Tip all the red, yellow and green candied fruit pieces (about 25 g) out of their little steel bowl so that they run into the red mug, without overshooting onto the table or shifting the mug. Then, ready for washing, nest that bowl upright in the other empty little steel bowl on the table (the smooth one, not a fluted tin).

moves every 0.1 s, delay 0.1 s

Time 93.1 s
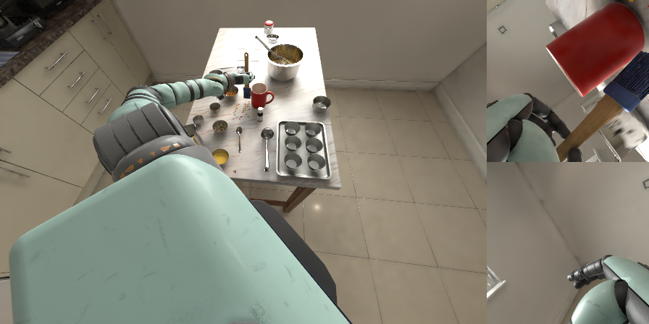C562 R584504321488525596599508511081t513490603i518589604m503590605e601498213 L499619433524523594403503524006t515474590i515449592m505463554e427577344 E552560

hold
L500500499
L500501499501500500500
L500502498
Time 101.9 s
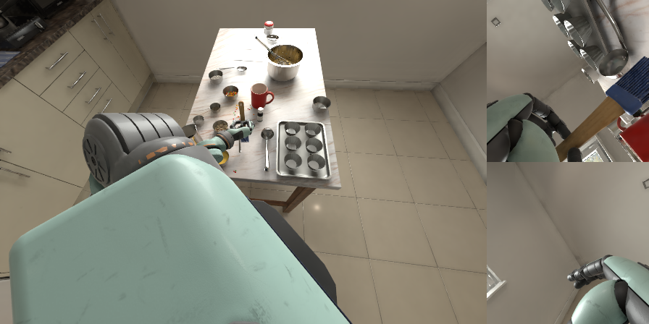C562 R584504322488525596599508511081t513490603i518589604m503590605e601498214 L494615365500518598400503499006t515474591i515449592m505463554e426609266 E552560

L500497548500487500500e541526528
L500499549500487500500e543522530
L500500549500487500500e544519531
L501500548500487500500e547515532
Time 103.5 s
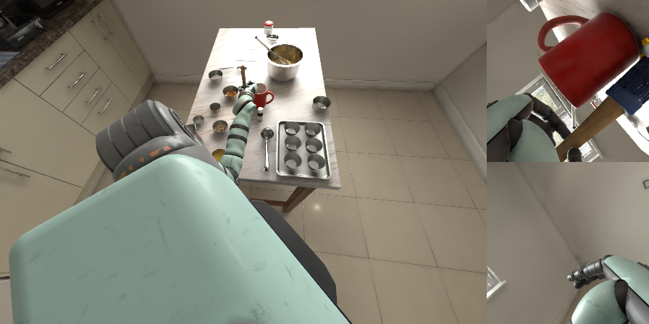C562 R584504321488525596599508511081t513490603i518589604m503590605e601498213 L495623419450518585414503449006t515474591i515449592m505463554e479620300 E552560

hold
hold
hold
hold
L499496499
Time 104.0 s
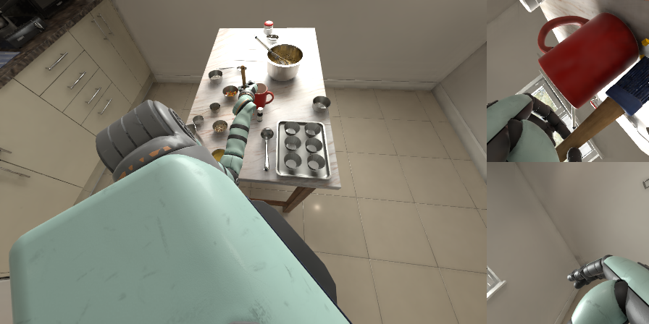C562 R584504321488525596599508511081t513490603i518589604m503590605e601498213 L495623419450518585414502449005t515474591i515449592m505463554e478620300 E552560

L499493500500501500500
L500491502501506500500
L500491503502512499500
L499494504502516499500
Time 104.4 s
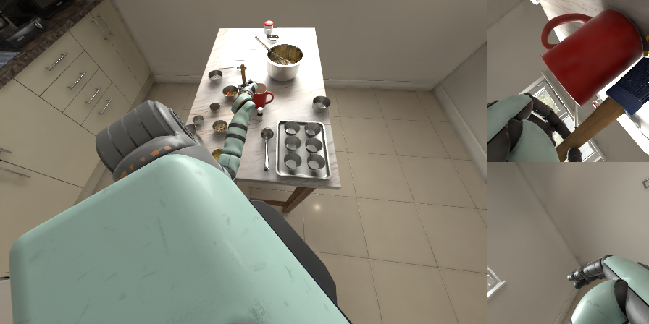C562 R584504321488525596599508511081t513490603i518589604m503590605e601498213 L495620420456517588411503455005t515474591i515449592m505463554e469620303 E552560

L499496505501518499500
L500498505501519499500
L501500505502520499500
L500503504502518499500
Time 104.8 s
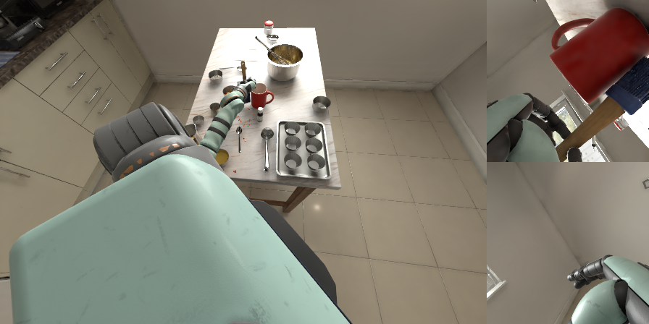C562 R584504321488525596599508511081t513490603i518589604m503590605e601498213 L496619422477516596403505476005t515474591i515449592m505463554e450617311 E552560

L499505503501515500500
L499505501500509500500
L499504499
L501501497
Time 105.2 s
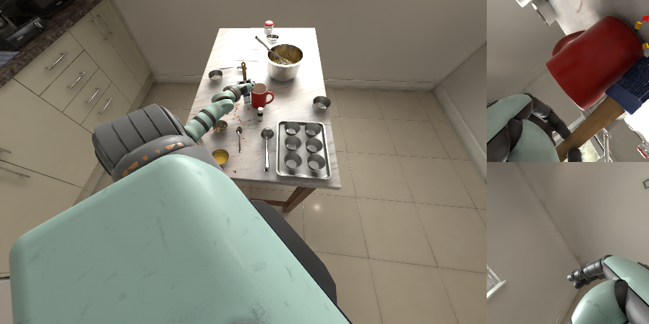C562 R584504321488525596599508511081t513490603i518589604m503590605e601498213 L497622424497514599400506496006t515474591i515449592m505463554e434607320 E552560

L501499494
L501499491500499500500
L502499489500498500500
L504499487500497500500
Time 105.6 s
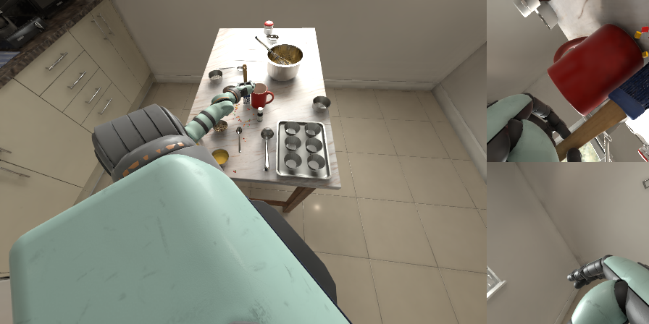C562 R584504321488525596599508511081t513490603i518589604m503590605e601498213 L497623422497514599400506496005t514474590i515449592m505463554e434608318 E552560

L505499487500496500500
L505498487500496500500
L506498485501497500500
L506498481501501500500
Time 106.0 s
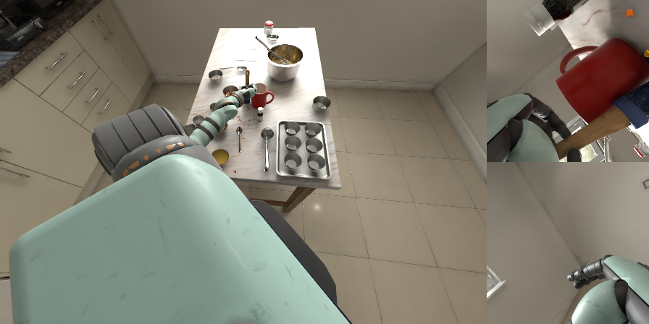C562 R584504322488525596599508511081t513490603i518589604m503590605e601498213 L499623416491515599401506490005t514474590i515449592m505463554e440615309 E552560

L506498478500506500500
L505497478500512500500
L502498478501516500500
L497499478500517499500
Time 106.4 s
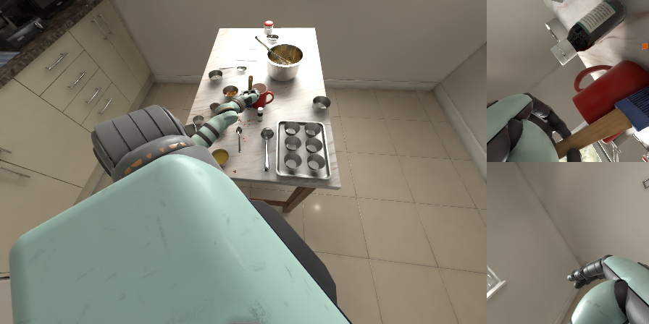C562 R584504322488525596599508511081t513490603i518589604m503590605e601498213 L502623408500514599400505499005t514474590i515449592m505463554e433613308 E552560

L493499478500517500500
L491499477500512500500
L492498476500506500500
L495497476500499500500
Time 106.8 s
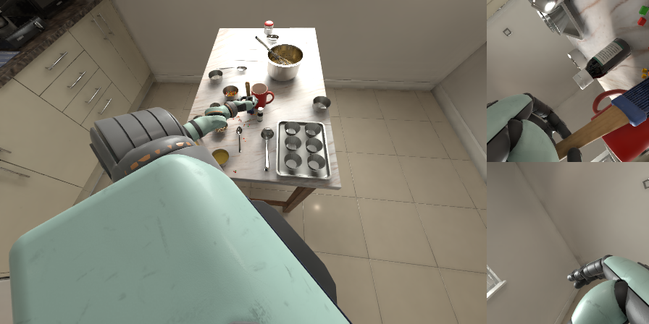C562 R584504322488525596599508511081t513490603i518589604m503590605e602498213 L500623399521514597402506521005t514474591i515449592m505463554e418601311 E552560

L497498476500492500500
L498498475500488500500
L498498475501488500500
L498498477501491500500
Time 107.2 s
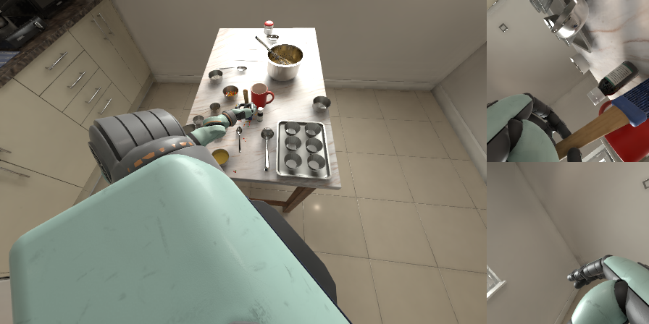C562 R584504322488525596599508511081t513490603i518589604m503590605e601498213 L498623387510515598401506509005t515474591i515449592m505463554e423610290 E552560

L499498479500495500500
L499499484
L499499489
L500499494
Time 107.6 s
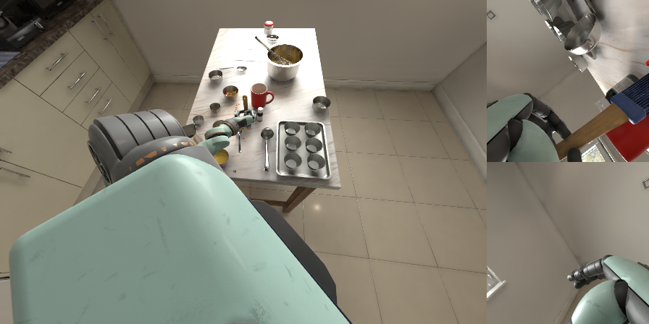C562 R584504322488525596599508511081t513490603i518589604m503590605e601498214 L497623380504515599400505503005t515474591i515449592m505463554e425612282 E552560

hold
hold
L499498499
hold
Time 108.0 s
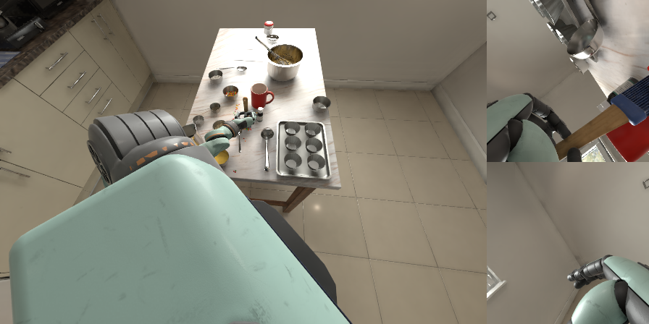C562 R584504322488525596599508511081t513490603i518589604m503590605e601498214 L497623378504514599400505503005t514474591i515449592m505463554e426612281 E552560

hold
hold
L500498499500499500500
hold
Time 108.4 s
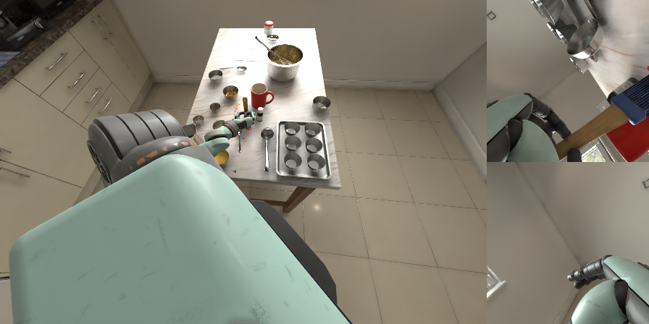C562 R584504322488525596599508511081t513490603i518589604m503590605e601498214 L497623378504514599400505503005t514474591i515449592m505463554e425612281 E552560

Le498499502
Le493496506
L499499499e491495508
Le490494509
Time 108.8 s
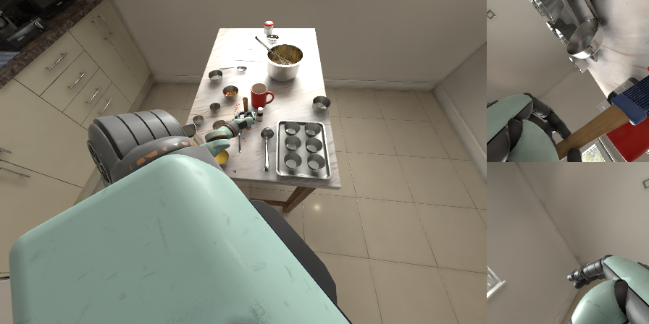C562 R584504322488525596599508511081t513490603i518589604m503590605e601498214 L497623378503514599400505502005t514474591i515449592m505463554e424611282 E552560

Le490494510
Le489493512
L500499499e487491515
Le485488519
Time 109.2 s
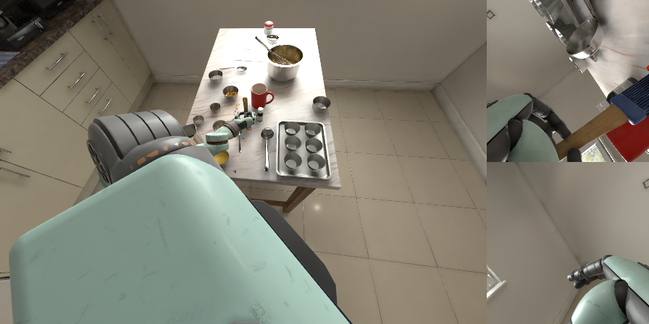C562 R584504322488525596599508511081t513490603i518589604m503590605e601498214 L497623379503514599400505502005t514474591i515449592m505463554e419608288 E552560

Le482484525
L500499499e480479532
Le481473539
L500498499e484468545
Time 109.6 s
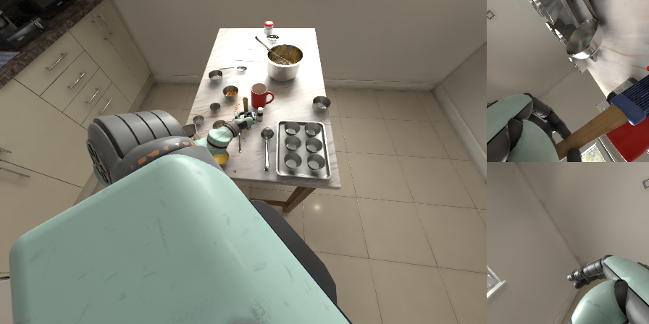C562 R584504322488525596599508511081t513490603i518589604m503590605e601498214 L497623378503514599400505502005t514474590i515449592m505463554e413602297 E552560

L499499497500501499500e488471538
L498499494500503498500e492483517
L497499489499505498500
L497500482499506498500
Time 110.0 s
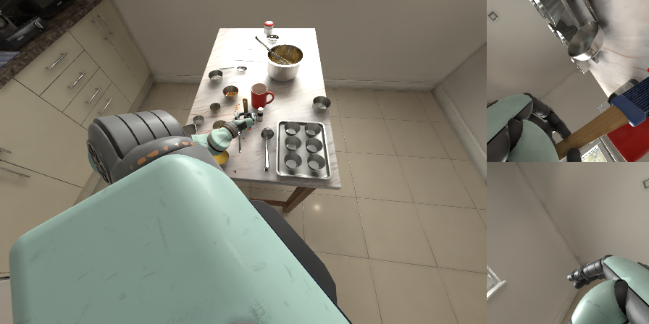C562 R584504322488525596599508511081t513490603i518589604m503590605e601498213 L497623377505514599400507504005t514474590i515449592m505463554e407591311 E552560

L497500477500505499500
L497499475
L498498475500501499500
L499498474500500499500
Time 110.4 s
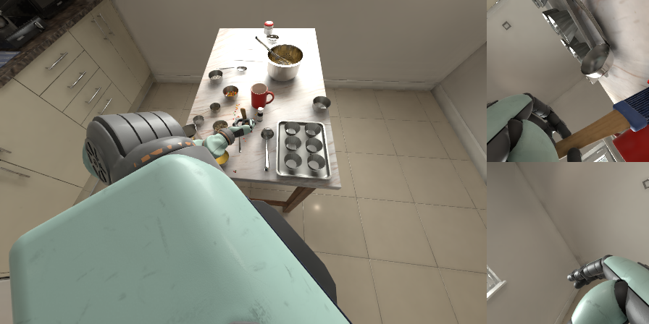C562 R584504322488525596599508511081t513490603i518589604m503590605e602498214 L496624368512515598401508511005t514474591i515449592m505463554e404589306 E552560

L499498474501499500500
L499498474501498500500
L499498474500498500500
L500499473500498500500
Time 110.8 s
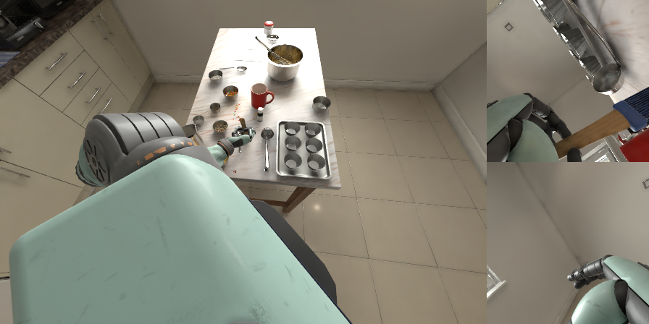C562 R584504322488525596599508511081t513490603i518589604m503590605e601498214 L495624356510514598401509509005t514474591i515449592m505463554e402590296 E552560

L500499473500498500500
L500498474500498500500
L500498474500498500500e499501486
L500499474500498500500
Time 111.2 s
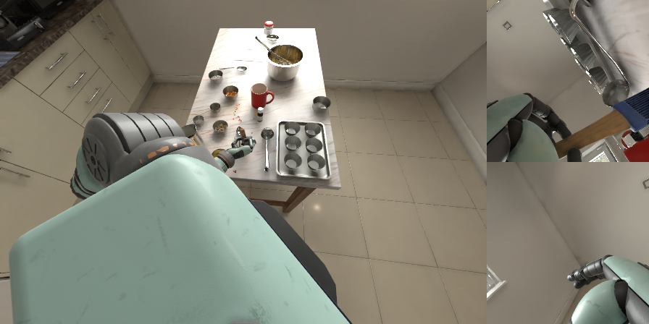C562 R584504322488525596599508511081t513490603i518589604m503590605e602498214 L495624344507515599401508505006t514474591i515449592m505463554e402591289 E552560

L500499475500498500500
L501499474501498500500
L501499476e501501490
L501498480500499500500e500500494
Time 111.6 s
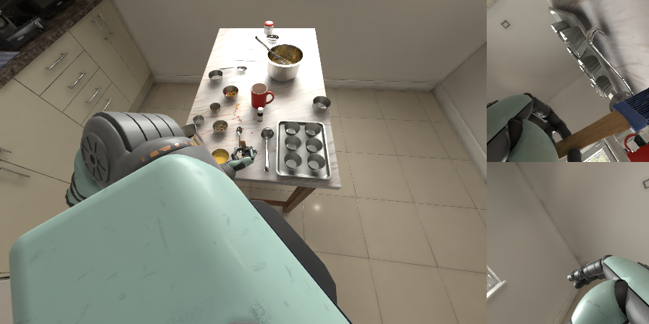C562 R584504322488525596599508511081t513490603i518589604m503590605e601498214 L495624333503514599400508502006t514474591i515449592m505463554e402592282 E552560

L500498484e501500493
L500499489
L500499494
hold
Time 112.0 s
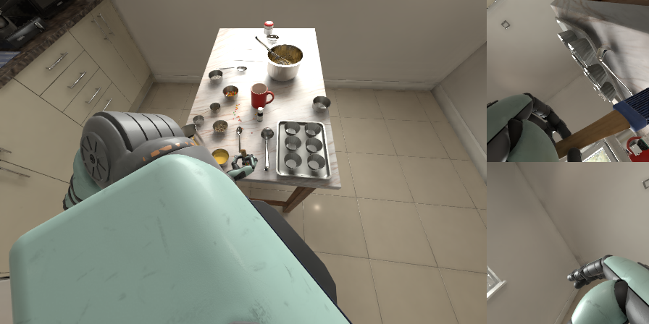C562 R584504322488525596599508511081t513490603i518589604m503590605e601498214 L495624327503514599400508502006t514474591i515449592m505463554e402592280 E552560

hold
hold
hold
hold
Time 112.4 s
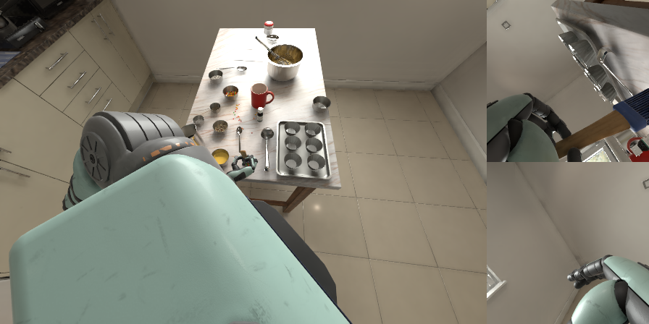C562 R584504322488525596599508511081t513490603i518589604m503590605e601498214 L495624327503514599400508502005t514474591i515449592m505463554e402592279 E552560

L499494506
L498490515
L497488528499500500500
L495488540498501500500
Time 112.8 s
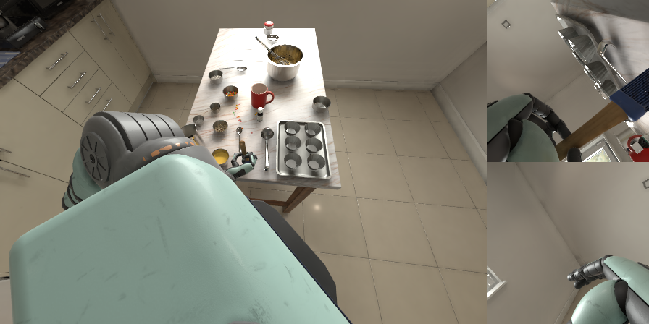C562 R584504322488525596599508511081t513490603i518589604m503590605e601498214 L495621332503514599400508502006t515474591i515449592m505463554e401591283 E552560

L494490547498503499500
L494492551497504499500e494484540
L493493552497504500500e496482541
L493493552498503500500e498483536
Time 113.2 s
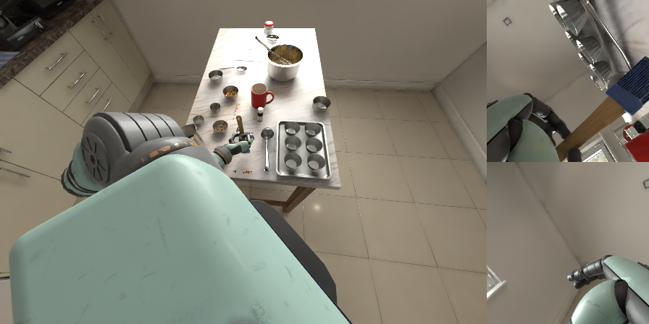C562 R584504322488525596599508511081t513490603i518589604m503590605e602498214 L493618354508518598401509507006t515474591i515449592m505463554e399584299 E552560

L493495551498503500500e501485532
L494496551497503500500e503486530
L493497551497503500500e505489527
L493497552498503500500e507493524
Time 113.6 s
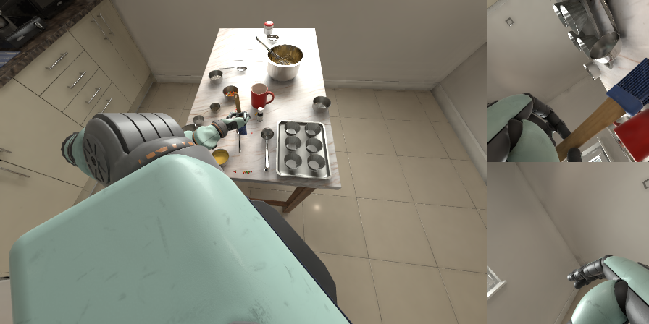C562 R584504322488525596599508511081t513490603i518589604m503590605e602498214 L490617377513522597401510512006t515474591i515449592m505463554e400578313 E552560

L493498552498503500500
L493499552497503500500e513507517
L492502551496503500500e514493530
L493504551496503500500t501495498
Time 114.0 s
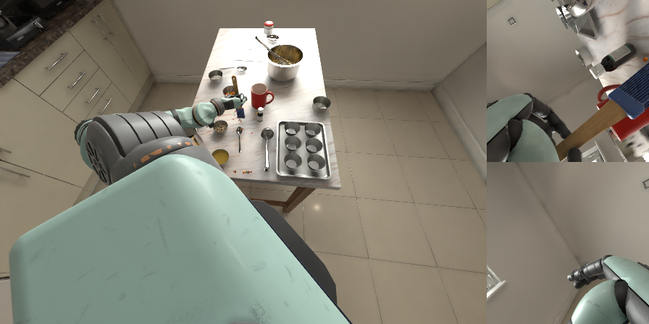C562 R584504322488525596599508511081t513490603i518589604m503590605e602498213 L488617398518525595402511516006t515474591i515449592m505463554e404580319 E552560

L493506548497504500500
L493506542497504500500
L495506530497503500500
L497507518
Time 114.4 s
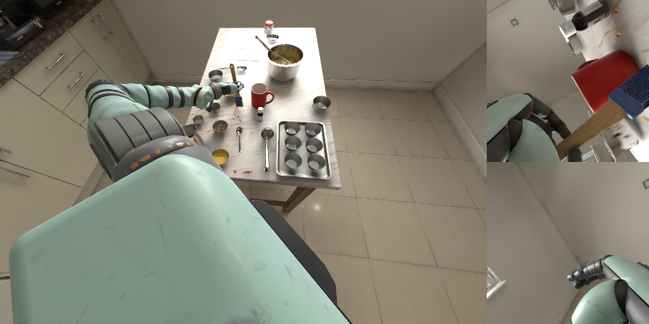C562 R584504321488525596599508511081t513490603i518589604m503590605e601498213 L486620419524529593403512522005t515474590i515449592m505463554e413566338 E552560

L498506507
L499504501
hold
L500499498
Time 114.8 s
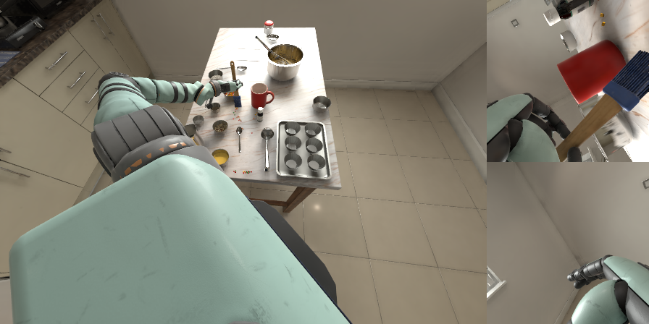C562 R584504321488525596599508511081t513490603i518589604m503590605e601498213 L485623425525530592403512522005t515474590i515449592m505463554e418567343 E552560

hold
hold
hold
L499499494500498500500
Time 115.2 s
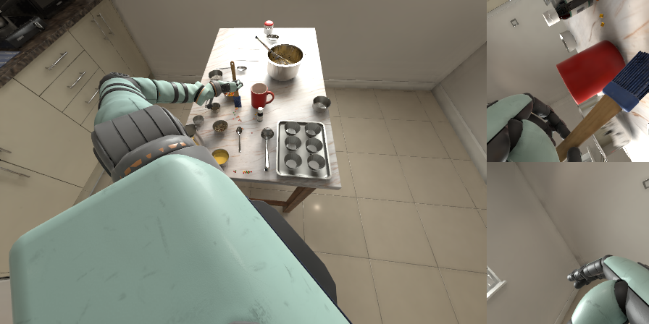C562 R584504321488525596599508511081t513490603i518589604m503590605e601498213 L485623425525530592403512522005t515474590i515449592m505463554e418567343 E552560

L499499489500495500500
L500499484500490500500
L500500481500486500500
L499499482501487500500e494556455
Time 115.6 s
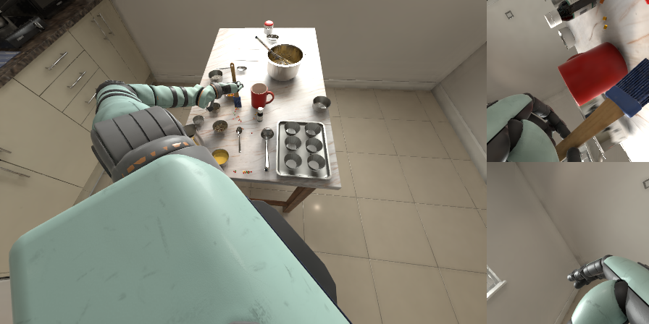C562 R584504321488525596599508511081t513490603i518589604m503590605e601498213 L485623422517531594402512514005t514474590i515449592m505463554e414571337 E552560

L501497485501490499500e499532473
L503498488501491500500e498503495
L503499488501489500500
L505499483500486500500
